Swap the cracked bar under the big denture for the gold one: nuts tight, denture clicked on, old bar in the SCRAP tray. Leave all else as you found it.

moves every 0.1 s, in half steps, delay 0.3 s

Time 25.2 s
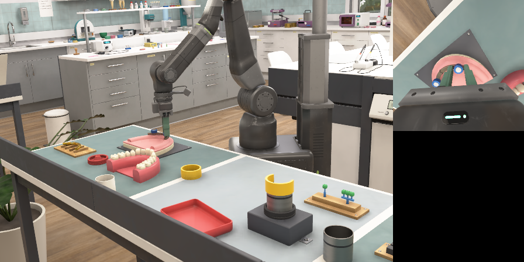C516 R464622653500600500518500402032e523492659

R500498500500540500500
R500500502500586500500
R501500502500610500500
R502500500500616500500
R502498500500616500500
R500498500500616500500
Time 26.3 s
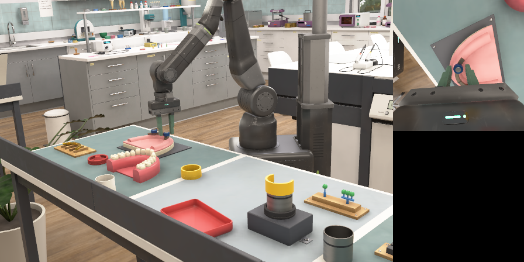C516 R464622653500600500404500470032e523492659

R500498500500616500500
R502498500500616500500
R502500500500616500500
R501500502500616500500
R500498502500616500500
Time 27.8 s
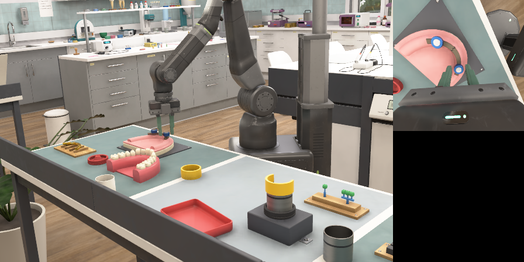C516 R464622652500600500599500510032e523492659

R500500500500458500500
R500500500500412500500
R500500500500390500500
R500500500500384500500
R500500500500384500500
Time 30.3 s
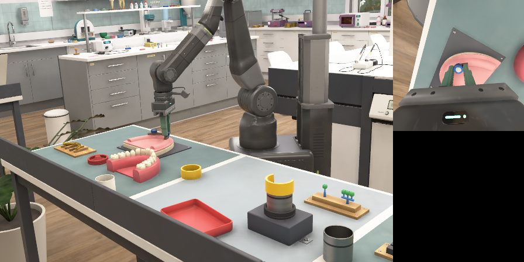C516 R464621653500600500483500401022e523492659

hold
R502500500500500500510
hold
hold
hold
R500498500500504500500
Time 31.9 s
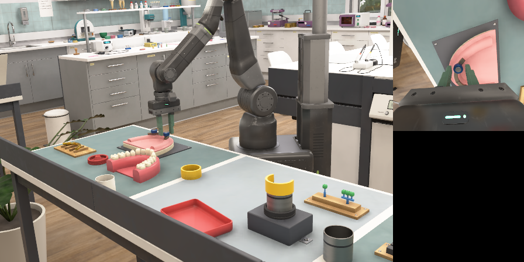C516 R464621653500600500408500460032e523492659

R502500500500616500500
R502498500500616500500
R502498500500616500500
R502500500500618500500
R500500500500618500500
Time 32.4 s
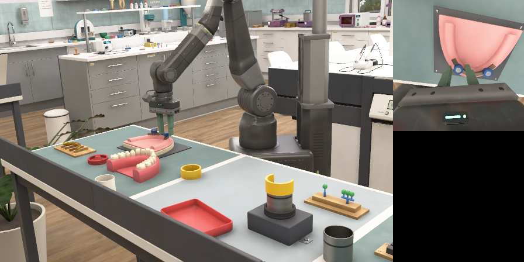C516 R464622652500600500424500564032e523492659

R500500502500616500500
R501498502500616500500
R502498500500616502500
R500500500500616502500
R500500500498616500500
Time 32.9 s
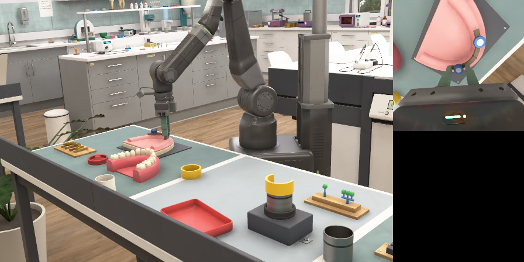C516 R464622653500600500525499597032e523492659

R502500500498616500500
R502500500500612500467
R502498500500576500500
R500498500500530500500
hold
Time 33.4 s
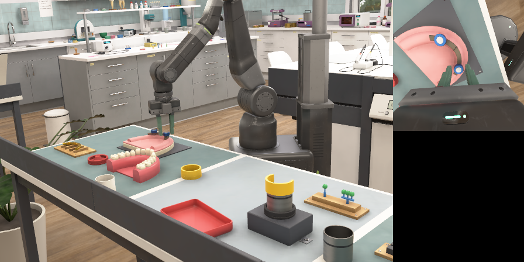C516 R464622653500600500598500520032e523492659

R500498500500496500500
R500498500500460500500
R500498500500412502500
R500498500500388500500
R500498500500384500500
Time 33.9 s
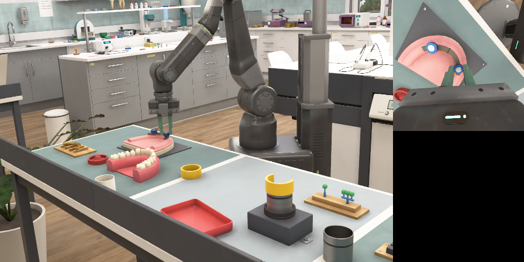C516 R464622652500600500600500498022e523492659

R500498500500384502500
R500498500500384500500
R500498500500384500500
R500498500500384500500
R500498500500384500500
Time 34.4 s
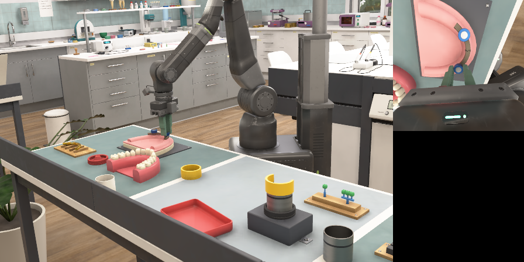C516 R464621653500600500547500588022e523492659

R500498500500384500500
R500498500500384500500
R500498500500384500500
R500498500500384500500
R500498500500382500500
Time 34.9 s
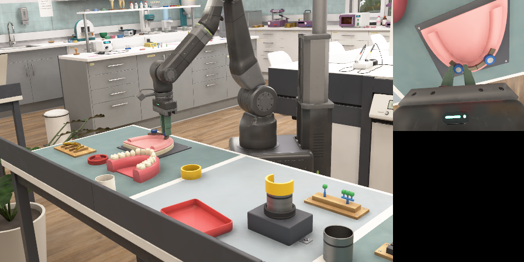C516 R464621653500600500451500587022e523492659

R500498500500382500500
R500498500500384500500
R500498500500384500500
R500498500500384500500
R500496500500384500500
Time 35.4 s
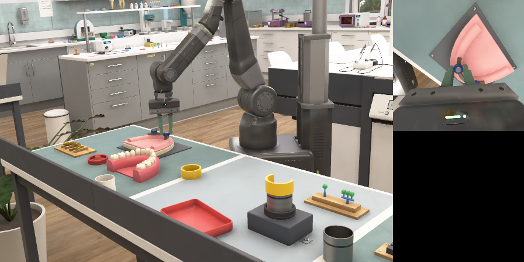C516 R464621653500600500402500483022e523492659

R500494500500384500500
R500492500500384500500
R502494500500386500500
R502496500500424500500
R502498500500470500500
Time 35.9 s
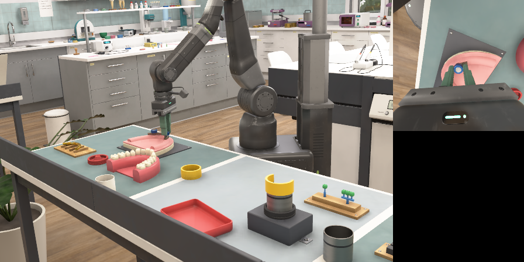C516 R464621652500600500472500404022e524492659

hold
hold
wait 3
R501498502
hold
hold
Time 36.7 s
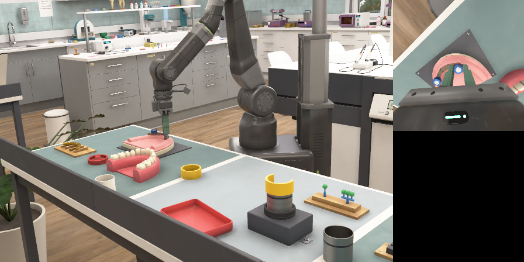C516 R464620652500600500518500402022e524492659

hold
R498490500500528500500
R493482496500558500500
R483484494500580500500
R475492492500596500500
R471498491500606500500
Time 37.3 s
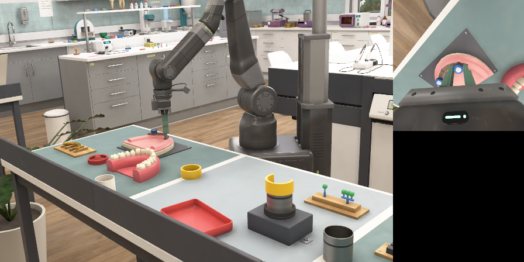C516 R463619652500600500503500400022e525492659

R472500489500610502500
R474502489500614502500
R473506491500614500500
R477514492500612500500
R485522494500610500500
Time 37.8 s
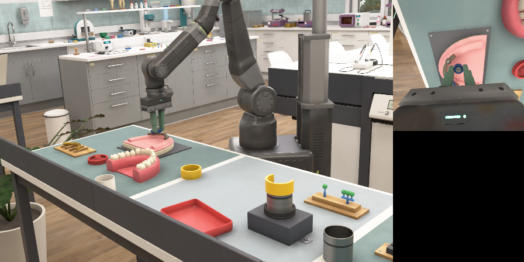C516 R456617650500600500419500441022e522493658

R495526497500604500500
R498528500500594502500
R501526502500566502500
R502522500500534500500
R502514500500514500500
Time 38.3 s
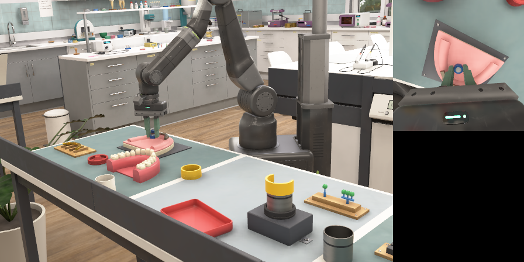C516 R452623648500600500408500540022e514496655

hold
hold
hold
R502498500500500500510
hold
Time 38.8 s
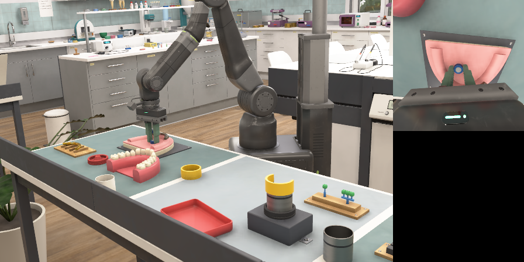C516 R452627648500600500421500561022e511497654

hold
hold
R501496502500502500500
R501484502500514500500
R502472500498532500500
R502466500498564500500
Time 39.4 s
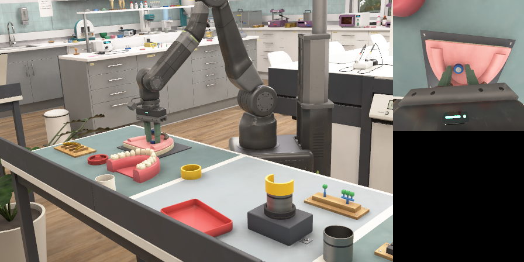C516 R452627648500600500421500561032e511497654

R501464504500594500500
R500470515500608500500
R500478525500612500500
R500486531500614500500
R501492535500616500500
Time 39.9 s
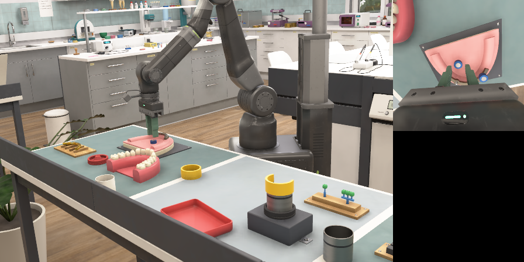C516 R452620648500600500457500590032e516495656

R501496535500616500500
R501498535500614500500
R501500537500614500500
R499500537500612500503
R500500533500610500500
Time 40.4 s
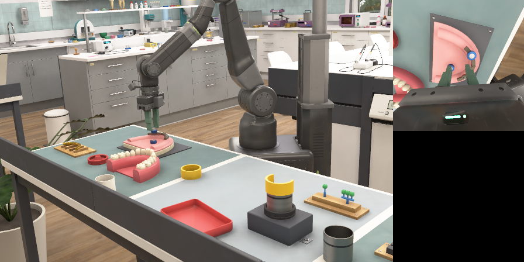C516 R452616657500600500561500579032e518494660

R501500529500600500500
R502498517500560500500
R500498506502520500503
hold
hold
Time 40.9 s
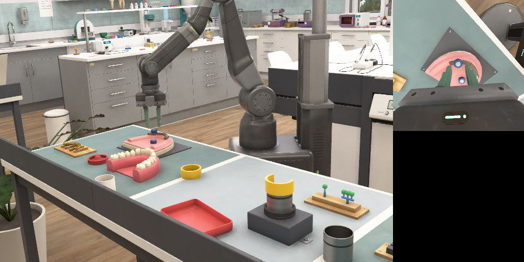C516 R451617666500600500599500487032e518494663

hold
hold
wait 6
R502510500
R502522499
R502524499
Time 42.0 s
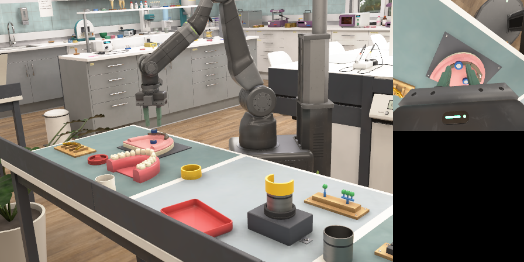C516 R451617667500600500598500478035e518494663

R502522500498500500465
R502512500
hold
hold
R502500500
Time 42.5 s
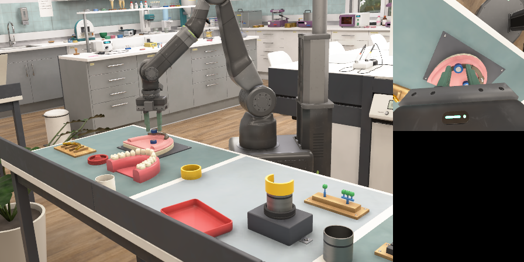C516 R451622667500600500598499478035e514495662

R502500500
R502500500500492500500
R502500500500450500500
R502500500500406500500
R502500500500388502500
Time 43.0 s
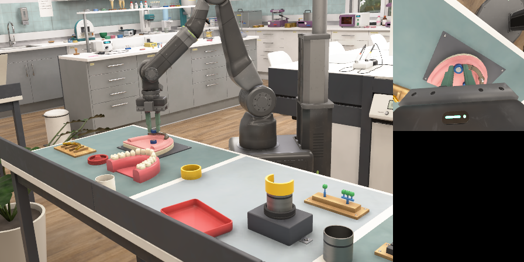C516 R451622667500600500598500479022e514495662

R502500500500384502500
R502500500500384502500
R502500500500384502500
R502500500500384502500
R502500500500384500500
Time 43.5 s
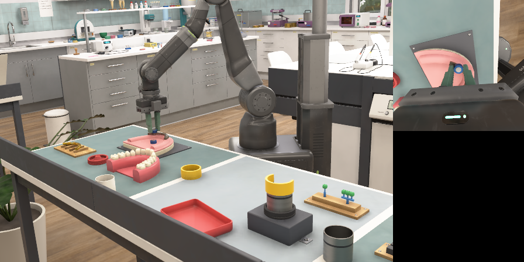C516 R451622667500600500576500565022e514495662

R502500500500384500500
R502500500500384500500
R502500500500384500500
R502500500500384500500
R502500500500382500500
